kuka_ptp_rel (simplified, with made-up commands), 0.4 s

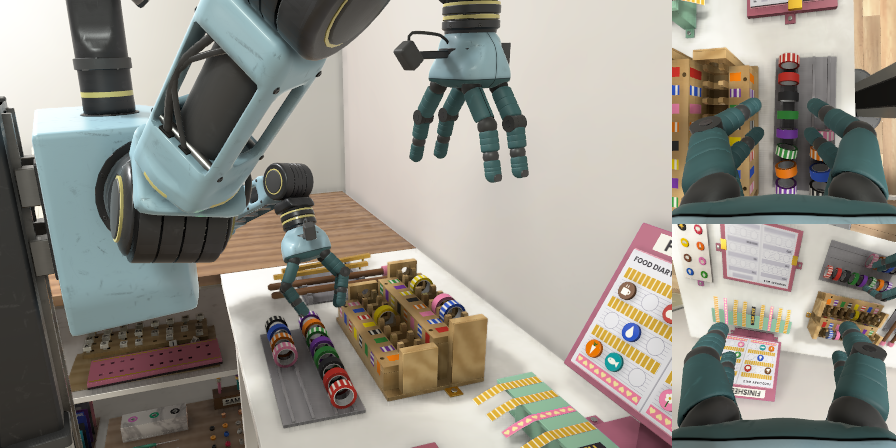R joints -11 133 36 104 -44 95 125, 392 -267 416, 0 0 -100, 0 100 0, 112, tips 19 -66 131, 19 66 131, -19 66 131, -19 -66 131. L joints 29 34 -46 130 62 -89 55, 338 14 130, 0 -51 -86, -97 21 -12, 47, tips 19 32 131, 19 -31 131, -19 -31 131, -19 32 131. Torso joints 709. Base. Camera -15 -735 532, 44 85 -30, 88 -47 -3

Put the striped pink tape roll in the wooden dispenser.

R: PTP_REL {A1 -0.16, A2 0.06, A3 -0.01, A4 -0.15, A5 -0.02, A6 -0.04, A7 -0.10}
L: PTP_REL {A1 -8.12, A2 7.12, A3 -0.33, A4 5.31, A5 -3.03, A6 5.35, A7 -1.31}
L: GRIP(47.3)
